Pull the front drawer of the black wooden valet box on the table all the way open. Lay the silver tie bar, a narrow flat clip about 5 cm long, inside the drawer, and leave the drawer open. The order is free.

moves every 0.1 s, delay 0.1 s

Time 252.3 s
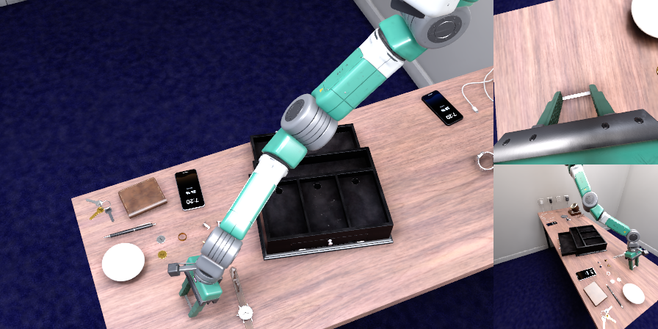C554 R458876412460590481458500591051e532788484

R508464510500498500500
R518468521500497500500
R527477531500496500500
R533483537e526524548
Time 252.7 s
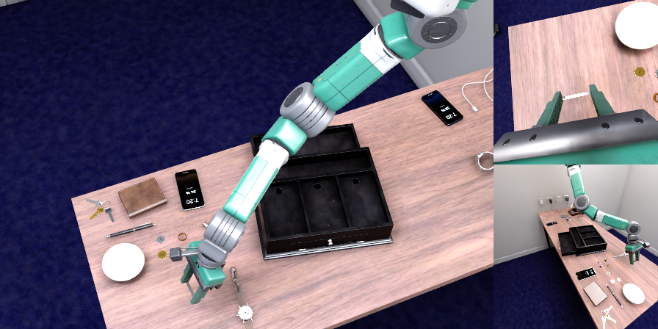C554 R461862416460590480456500590051e533792498

R534485538500497499500
R533485537501497499500
R533486537501496499500
R529488532
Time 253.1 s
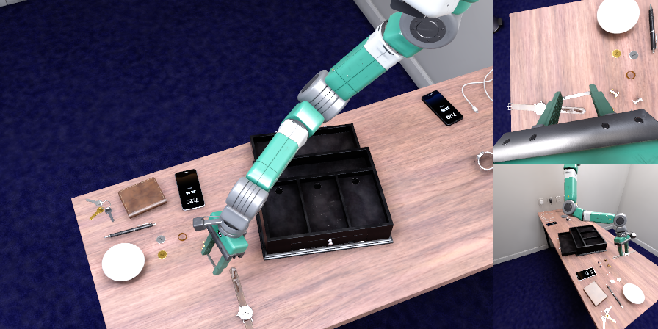C554 R477854434461590478451500587051e550803520

R524489527500498500500e526507525
R517493518500498500500e512500522
R511497512e502496517
R506499505
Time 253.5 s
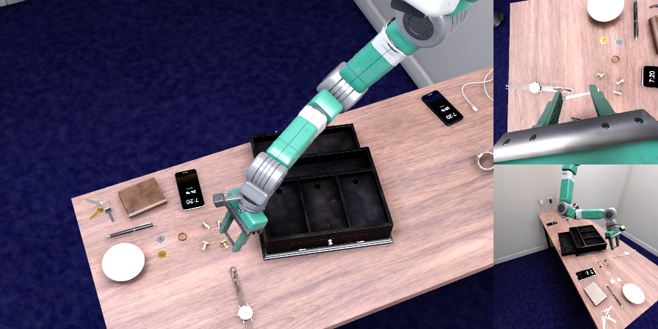C554 R485850443462589477449500586051e557805527

hold
hold
hold
hold
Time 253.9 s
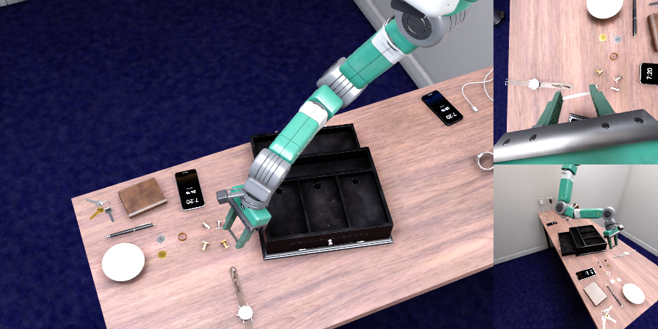C554 R487850444462590477448500586051e557804529

hold
B499499501
B496496505
R500500501 B492490512
B488484518
B483480524
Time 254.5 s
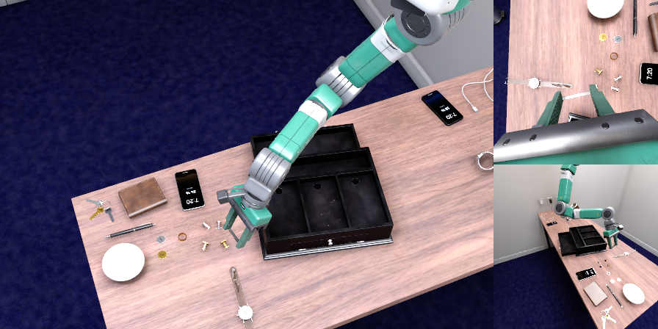C554 R487850444463590476447500585051e556804531

B479476529
B474471535
B469467540
B465464545
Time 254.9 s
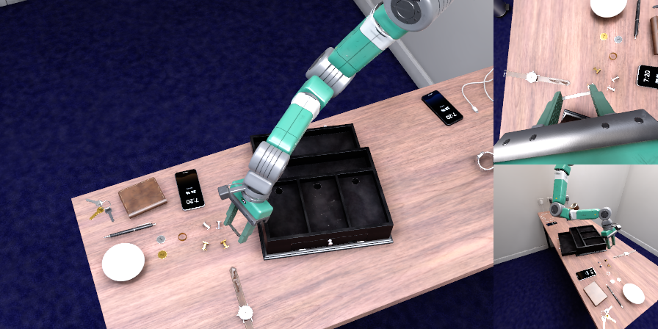C554 R488850449465590473439500579051e547804544

B460461549
B454459553
B450458556
B446458559
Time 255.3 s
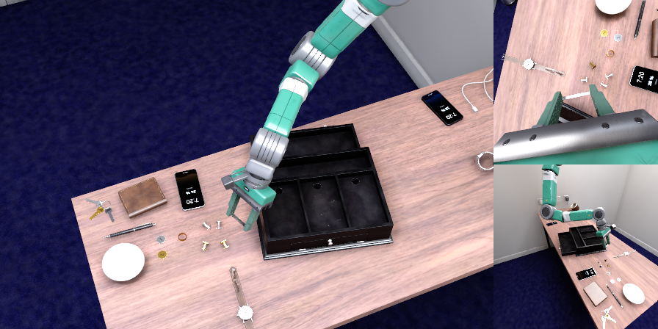C554 R491850457469590469429500571051e538804556

B442460560
B438461561
B435462562
B434466563
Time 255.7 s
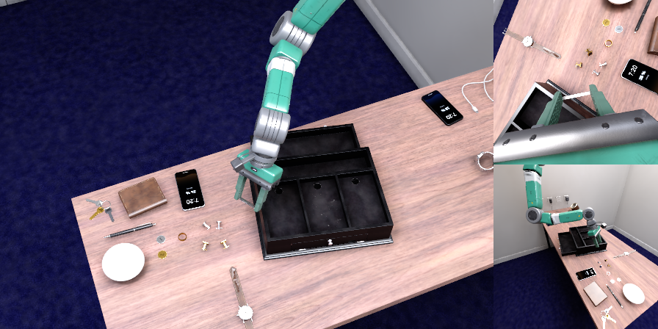C554 R497850470475590464418500557051e526804577

B434470562
B434473561
B435477559
B437481556
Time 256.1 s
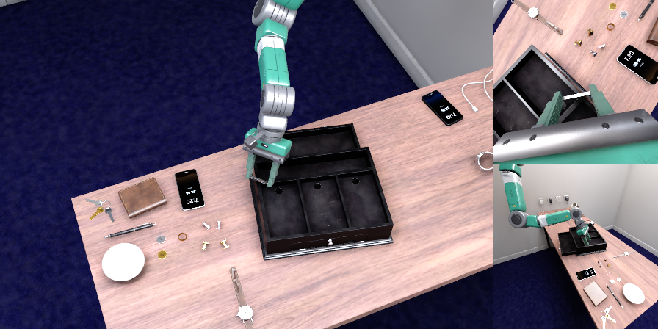C554 R504850488482590460409500541051e514804598

B440485553
B444488550
B449491546
B454494541
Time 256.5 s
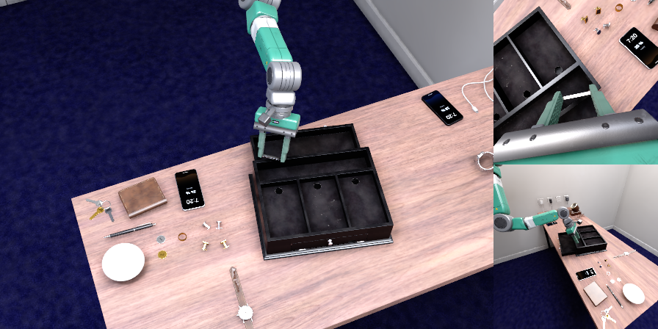C554 R513850506489590457404500526051e505804616

B460496536
B467497531
B473499525
B479500520
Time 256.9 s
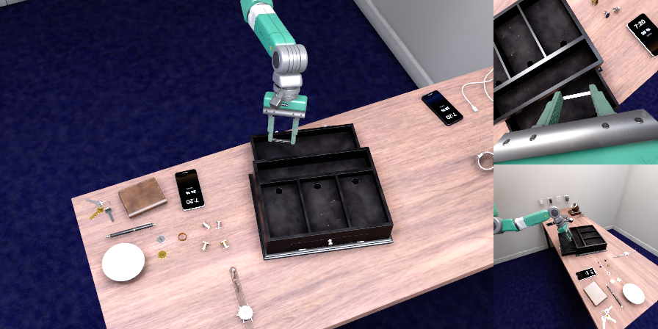C554 R520850519493590456401500515051e500804628

B486500513
B492500507
hold
hold
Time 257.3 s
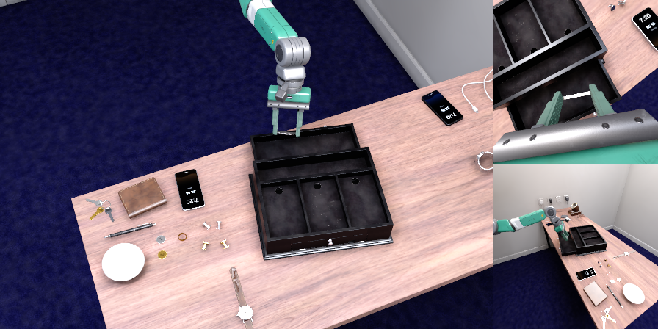C554 R523850525495590456401500511051e498804632

hold
hold
hold
R499508500
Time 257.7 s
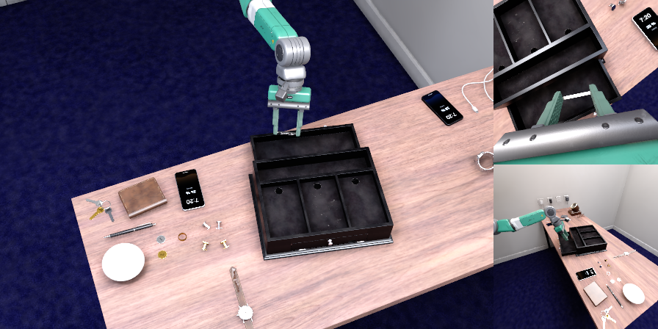C554 R523850525495590456401500511051e498804632

R498517499
R498527499500501500500
R497533499
R498534500e509505502
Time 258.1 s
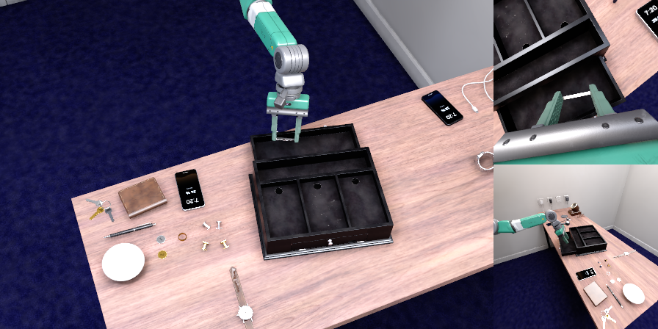C554 R522858524495590456401500512051e499805633

R497530500
R499524500
R499519499
R500513500500501500500
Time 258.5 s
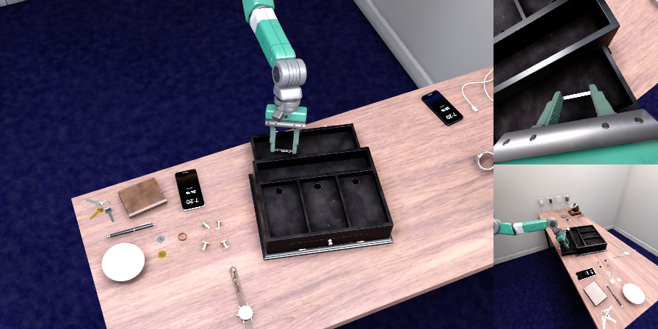C554 R522870524495590456401500512051e502806633

R500508500
R500504500
hold
hold
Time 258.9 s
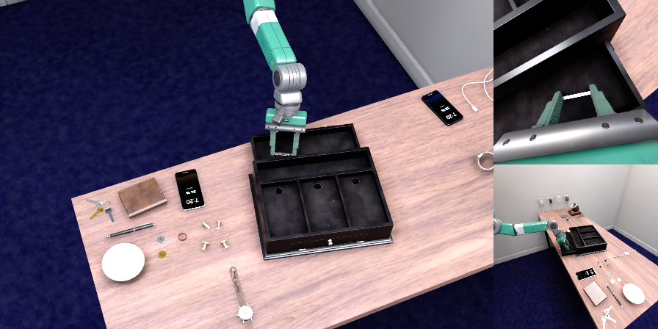C554 R522873524494590456401500513051e503807633

R500500500500500500513
hold
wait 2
R500499500
R500492501
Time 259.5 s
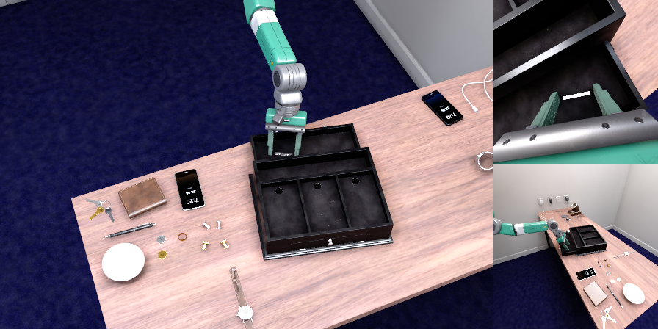C554 R522873524494590456401500513064e503807633

R500483501
R500472503e495498505
R500464505e494498507
R501459510e492497508
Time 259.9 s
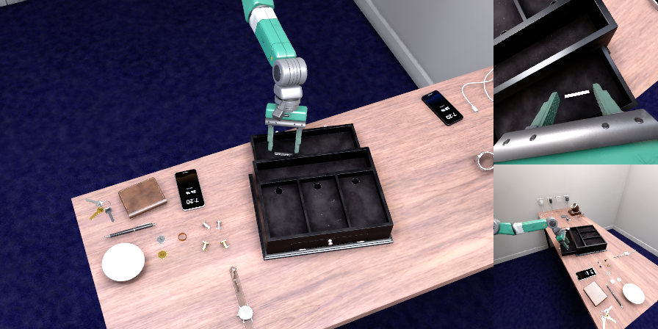C554 R522866525494590456401500513064e501806634

R502458512e491497508
R502462513e492497507
R501470511e493498505
R501479508e495498503
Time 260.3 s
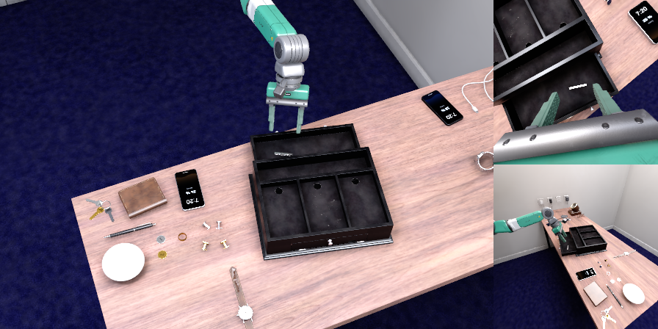C554 R522850529494590456401500513064e498805637

R501487505e497499502
Re499499501
R500498500
hold
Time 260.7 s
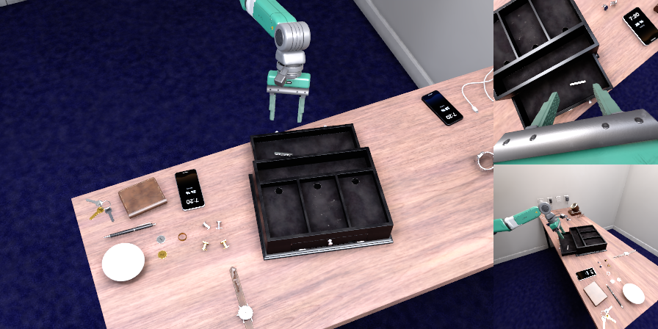C554 R523843532494590456401500513064e497804638

R500500500
hold
hold
hold
